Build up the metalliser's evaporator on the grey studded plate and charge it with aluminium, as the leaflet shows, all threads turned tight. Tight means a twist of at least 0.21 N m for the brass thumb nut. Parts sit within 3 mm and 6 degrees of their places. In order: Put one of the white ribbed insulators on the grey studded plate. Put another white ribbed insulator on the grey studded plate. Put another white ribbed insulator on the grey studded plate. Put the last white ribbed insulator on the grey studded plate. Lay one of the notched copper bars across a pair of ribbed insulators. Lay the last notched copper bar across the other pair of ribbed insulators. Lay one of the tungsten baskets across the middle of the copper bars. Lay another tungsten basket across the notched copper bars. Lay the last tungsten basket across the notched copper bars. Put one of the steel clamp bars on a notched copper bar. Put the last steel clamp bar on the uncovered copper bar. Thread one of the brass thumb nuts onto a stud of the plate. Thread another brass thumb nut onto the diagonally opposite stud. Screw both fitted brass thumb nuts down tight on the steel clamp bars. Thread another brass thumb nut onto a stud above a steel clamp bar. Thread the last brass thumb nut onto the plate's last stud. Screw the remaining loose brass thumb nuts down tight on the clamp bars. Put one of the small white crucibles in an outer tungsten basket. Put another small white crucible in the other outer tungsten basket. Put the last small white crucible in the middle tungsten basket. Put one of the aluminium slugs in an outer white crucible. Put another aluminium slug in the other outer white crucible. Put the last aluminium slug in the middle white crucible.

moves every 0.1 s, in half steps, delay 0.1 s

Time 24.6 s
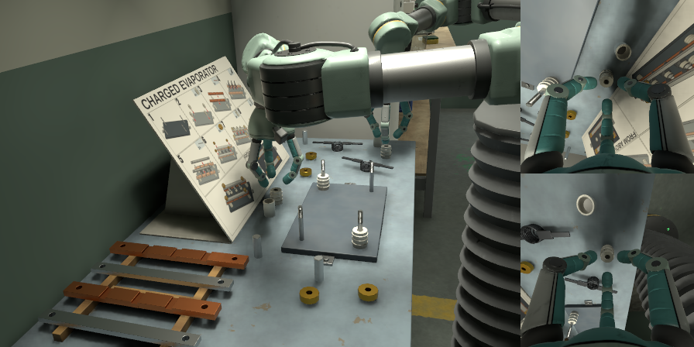C523 R571593517501600501565500424035t500474646i522513646m478513647e629524556 L501594465500600500424499435036t500526647i522487646m477487646e512532395

hold
hold
hold
L505518496501500498500
L508538495
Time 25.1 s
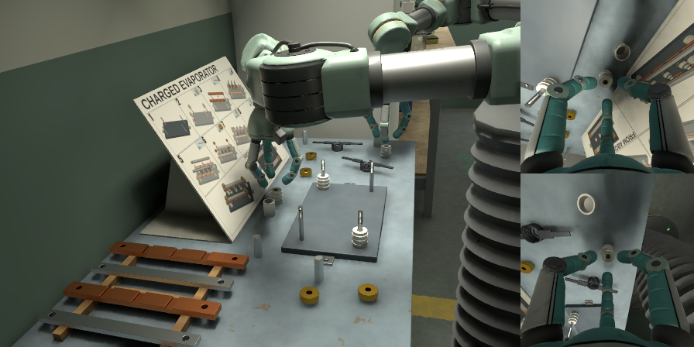C523 R571593517501600501565500424035t500474646i522513646m478513647e628524556 L500594465500600500424499435036t500526647i522487646m477487646e512532395

L508548495
L504538498
R501496498 L503522499
hold
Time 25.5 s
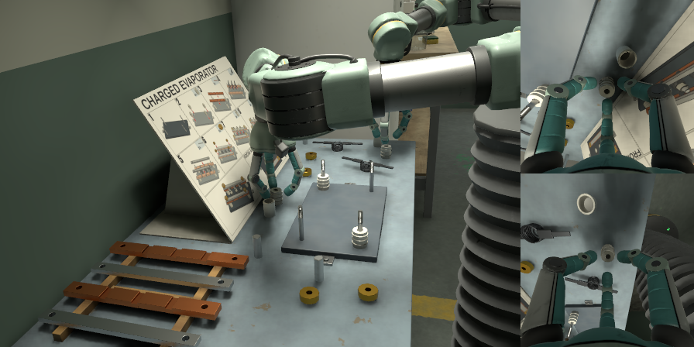C523 R571593517501600501565500424035t500474646i522513646m478513647e628524556 L501601465500600500424500435036t500526647i522487646m477487646e512536395

hold
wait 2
R501498498
Lt500495500i493504500m507504500
Li492505500m509505500
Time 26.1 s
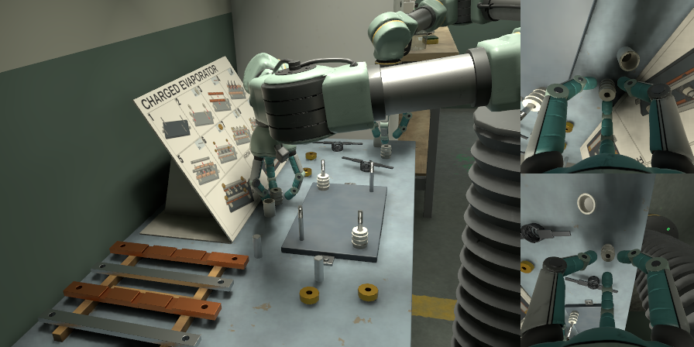C523 R571593517501600501565500424035t500474646i522513646m478513647e628524556 L501602465500600500424500435036t500526647i522487646m477487646e512537395

Lt500495500i496502500m505503500
Lt500495500i496502500m504503500
Lt500495500m500501500
Lt500495497i492505496m508504496
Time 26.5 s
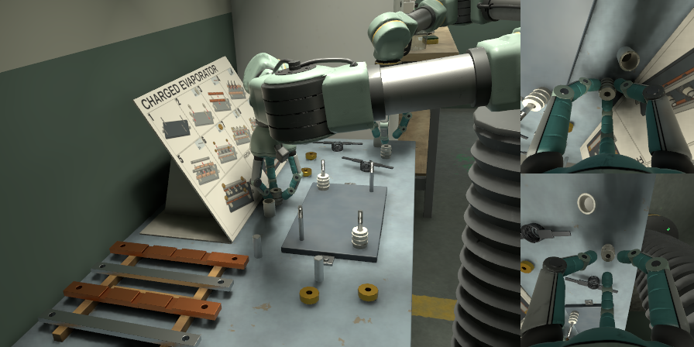C523 R571593517501600501565500424035t500474646i522513646m478513647e628524556 L501602465500600500424500435022t500519647i516491647m484491647e512537395

Lt500488493i482510489m518510489
Lt500482489i476514483m525514483
Lt500482490i476514484
Lt500479488i472516480m528516480
Lt500478488i471516479m529516479
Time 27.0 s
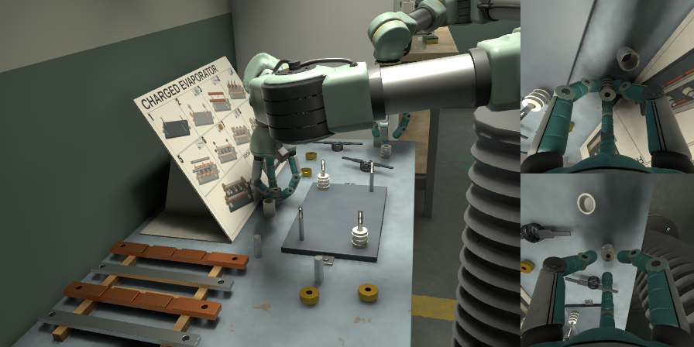C523 R571593517501600501565500424035t500474646i522513646m478513647e628524556 L501602465500600500424500435017t500517645i514492645m486492645e512537395

Lt500478487
hold
Li471516478
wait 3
L504496498
hold
hold
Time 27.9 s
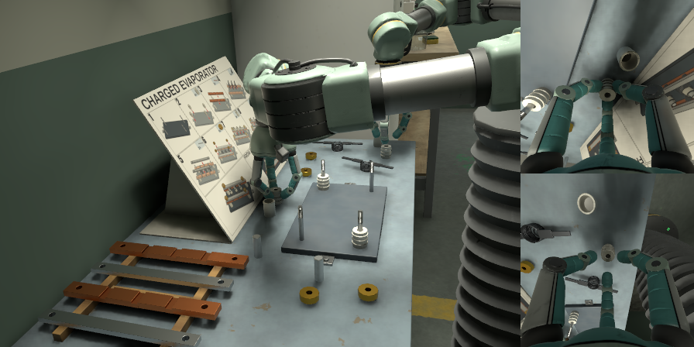C523 R571593517501600501565500424035t500474646i522513646m478513647e628524556 L501602465500600500424500435017t500517645i514492645m486492645e512537395

L501496498
hold
L501492498
L503472499
L503446499
L501412498
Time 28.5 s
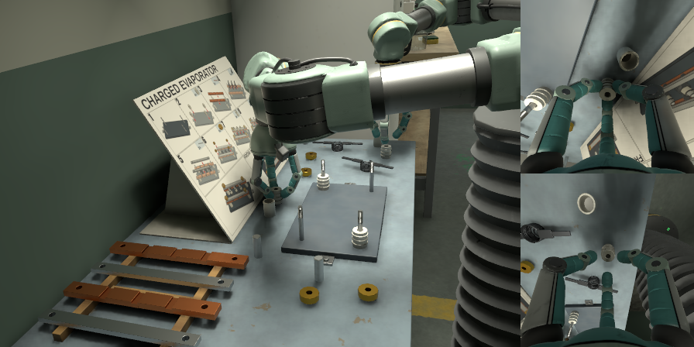C523 R571593517501600501565500424035t500474646i522513646m478513647e628524556 L501601465500600500424500435017t500517645i514492645m486492645e512537395

L505394491
L509390468m528518478
L516406442
L521438410
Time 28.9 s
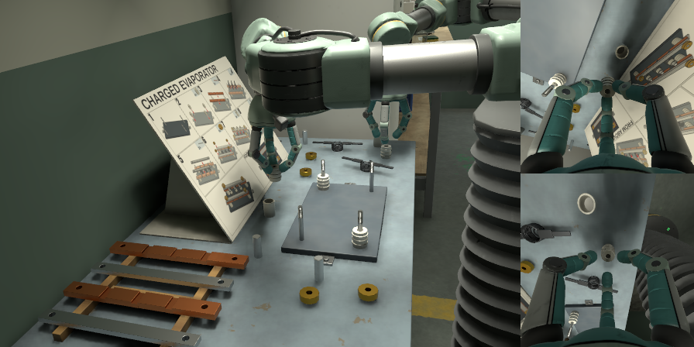C523 R571593517501600501565500424035t500474646i522513646m478513647e628524556 L502584463500600500424500435016t500517645i514492645m486491645e511526393

L525468391
L527490379
L527496379
L527498388
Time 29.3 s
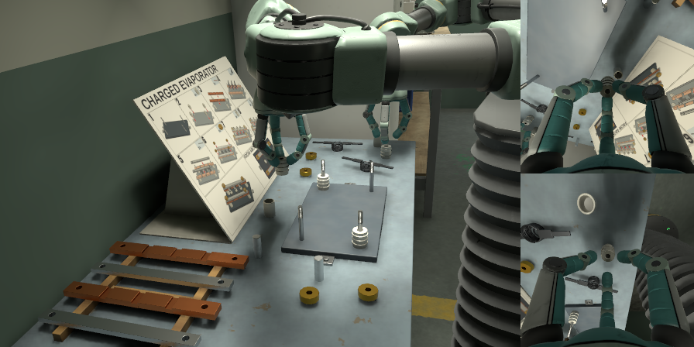C523 R571593517501600501565500424035t500474646i522513646m478513647e628524556 L505577446500600500424500435016t500517645i514492645m486492645e511522375

L525500399
L521504417
L515510435
L510516459
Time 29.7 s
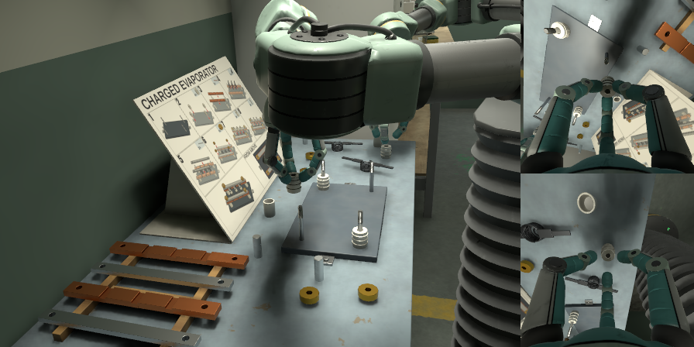C523 R571593517501600501565500424035t500474646i522513646m478513647e628524556 L509577427500600500424500435016t500517645i514492645m486492645e514523357

L505518480
L504512493
L503504499
hold
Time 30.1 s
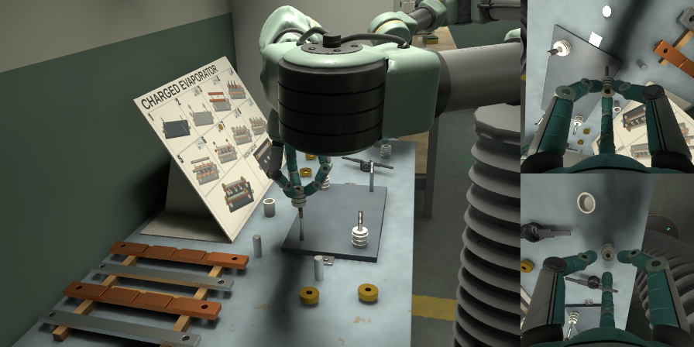C523 R571593517501600501565500424035t500474646i522513646m478513647e628524556 L510580422500600500424500435016t500517645i514492645m486492645e516525352

hold
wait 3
Lt500478488m528519478
hold
hold
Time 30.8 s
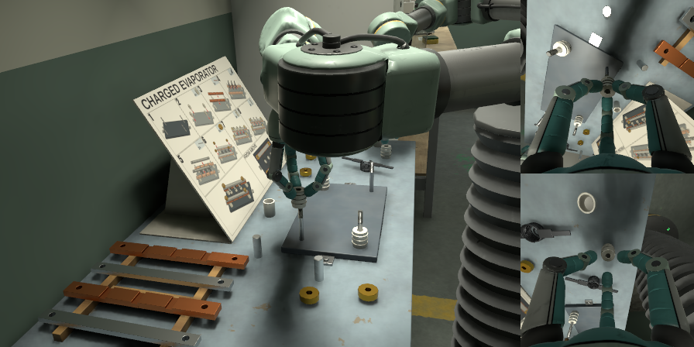C523 R571593517501600501565500424035t500474646i522513646m478513647e628524556 L510580422500600500424500435016t500517645i514492645m486492645e516525352

L503494502499500497500
L503490502500500493500
L503488502500500488500
L502490501500500488500
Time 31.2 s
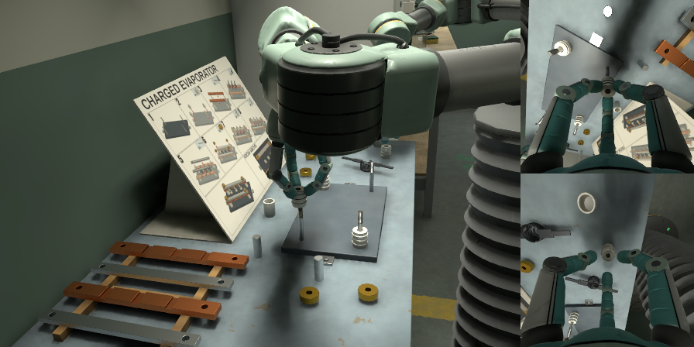C523 R571593517501600501565500424035t500474646i522513646m478513647e628524556 L511580422502600500424501435016t500517645i513492645m486493645e516525352

L503496499
L503502499
L504506500i473517479
L503508499
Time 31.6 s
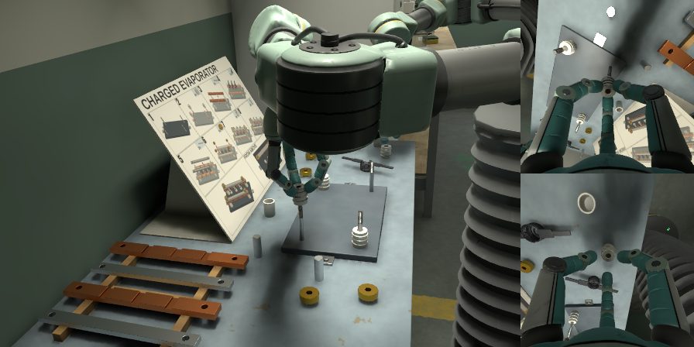C523 R571593517501600501565500424035t500474646i522513646m478513647e628524556 L511579422507600500424505435016t500517645i513492645m486493645e515525352

L503508499
L503508499
L503506499m528517479
hold
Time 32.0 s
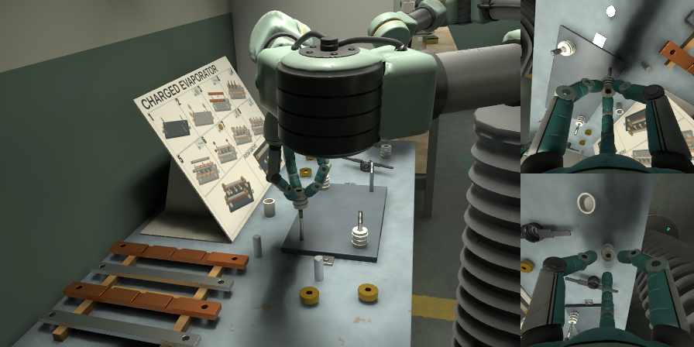C523 R571593517501600501565500424035t500474646i522513646m478513647e628524556 L511581422507600500424505435016t500518645i514493645m486493645e515526352

hold
hold
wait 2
L503496502
hold
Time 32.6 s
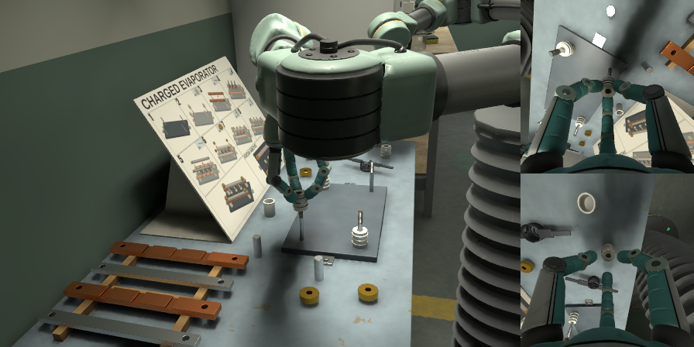C523 R571593517501600501565500424035t500474646i522513646m478513647e628524556 L511582422507600500424505435016t500517645i514493645m486493645e515526352

hold
L504510500
L504524500
L504542500
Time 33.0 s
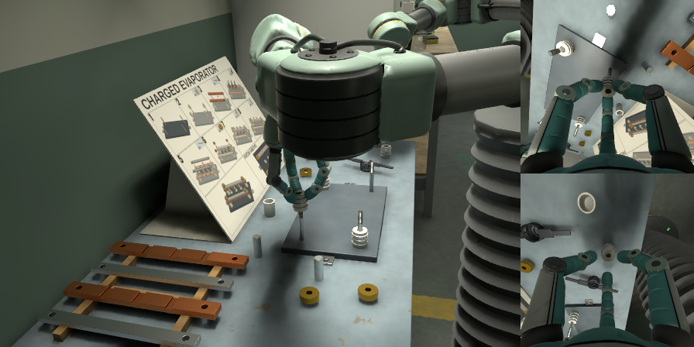C523 R571593517501600501565500424035t500474646i522513646m478513647e628524556 L511583422507600500424505435016t500518645i514493645m486493645e515526353

L504552500
L503554502
L504550500m527518479
L504538500
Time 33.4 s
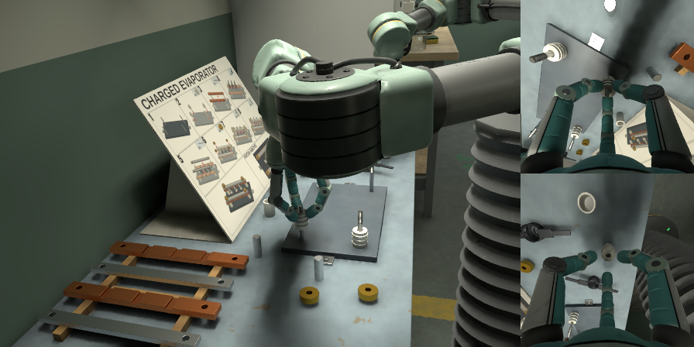C523 R571593517501600501565500424035t500474646i522513646m478513647e628524556 L511592422507600499424505435016t500518645i514493645m486493645e516531353

L503528502
L503514502
hold
hold
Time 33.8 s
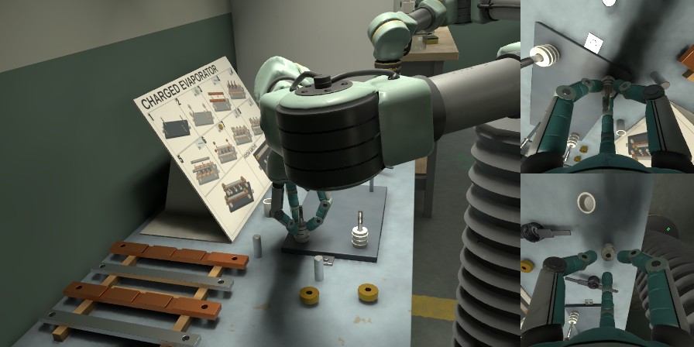C523 R571593517501600501565500424035t500474646i522513646m478513647e628524556 L511597422507600499424505435016t500518645i514493645m486493645e516534353

hold
R504512500499500502500 Lt500488494i485509491m515510491
R507528500 L502496501t500500501i499500500m501500500
R507538500 L502492501t500501500i501499500m499499500
R504538500 L502488501t500502500i502499500m498499500
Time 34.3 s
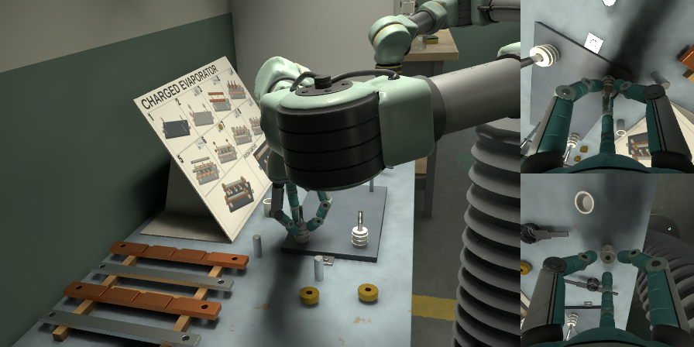C523 R571597517500600500565500424035t500474646i522513646m478513647e629527556 L511597422507600500424505435020t500520646i515492646m485492646e516534353

R502530501 L503476499t500503499i502498499m497499499
R503522499 L503462499t500503499i502499499
R503510499 L503444499i502499500m498499500
L503436499t500501501i504498501m497498501
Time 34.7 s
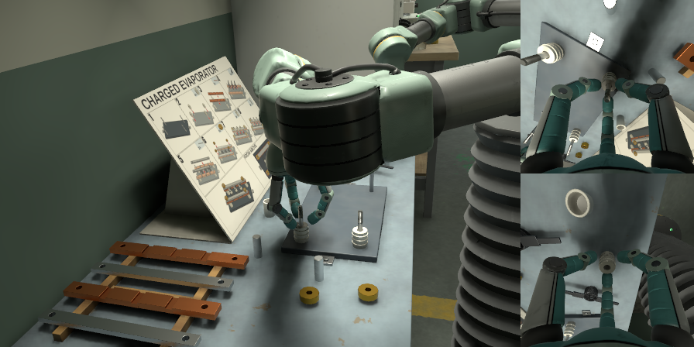C523 R571602517500600500565500424035t500474646i522513646m478513647e629529556 L511593423507600500424505435025t500523645i517491645m482491645e516532353

L503438499t500501501i504497501m497497501
L503450499t500501501m497497501
L503470499
hold
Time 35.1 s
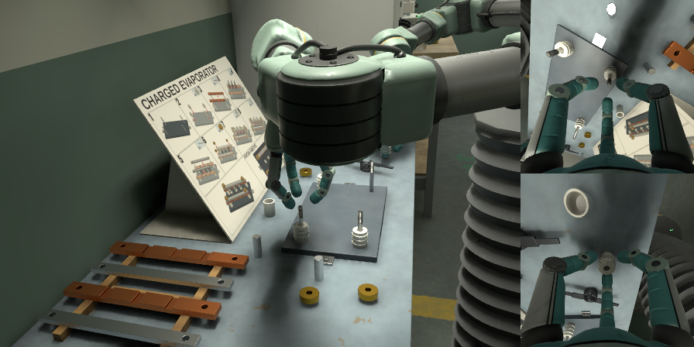C523 R571602517500600500565500424035t500474646i522513646m478513647e629530556 L511583422507600500424505435031t500524646i521488646m479489646e515527352

Lt500501500
hold
R503498499
hold
hold
hold
R504498500
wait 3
Rt500503501i497498501m504498500
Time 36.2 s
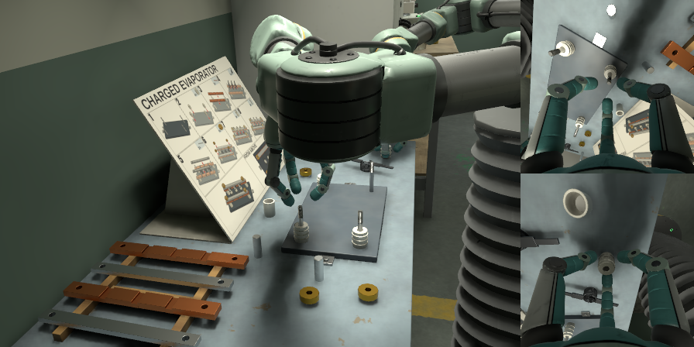C523 R572602517500600500565500424035t500474646i522513646m478513647e629530556 L511583422507600500424505435033t500525646i521488646m479488646e515527353

Rt500510501i492495501m505497500
Rt500505500i495497500
Rt500506500i495497500m505497500
Rt500502499i498499499m502499499
